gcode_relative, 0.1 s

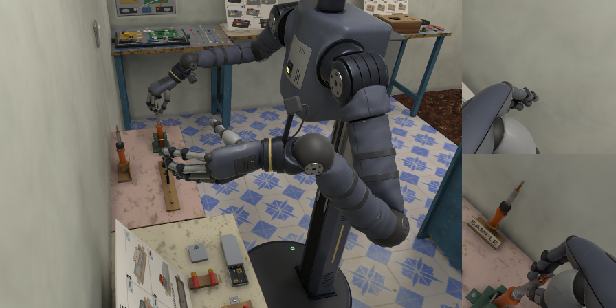R 496 -378 174, 16 0 -99, 97 18 16, 5, tips 16 36 125, 24 56 125, 7 57 125, -10 43 56, -22 42 51. L 459 333 494, 55 -83 -5, -82 -55 16, 96, tips 15 12 123, 21 -106 124, 4 -106 125, -13 -107 122, -28 -104 102. Base. Camera 532 914 873, -20 -79 -58, -97 22 3

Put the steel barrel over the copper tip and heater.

T1 G91 G1 X0.0 Y0.0 Z0.0 A0.0 B0.0 C0.0 S0.0
T1 M100 (thumb) -1.2 -3.9 0.5
T1 M100 (index) 0.4 1.4 0.7
T1 M100 (middle) 0.6 1.6 0.6
